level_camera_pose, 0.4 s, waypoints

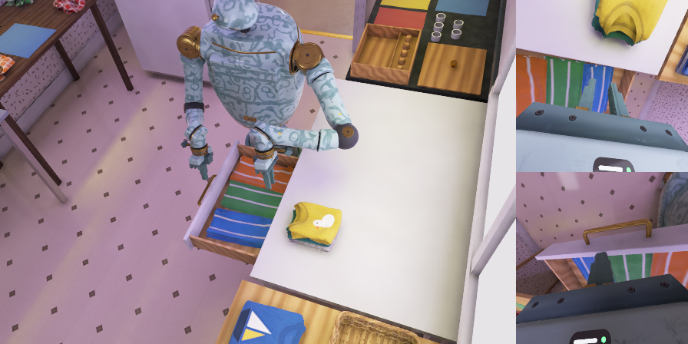R -389 1449 1118, -2 95 -30, 38 29 88, 0. L -110 1340 981, 4 94 -34, -35 -31 -89, 24. Base. Camera 2279, -9 79 61, 99 11 0
R403862529498595470538529588000 L472835495504594466465469411024 B500500500

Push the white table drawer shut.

R393867538500594467539531587000 L485829495500593463466466413024
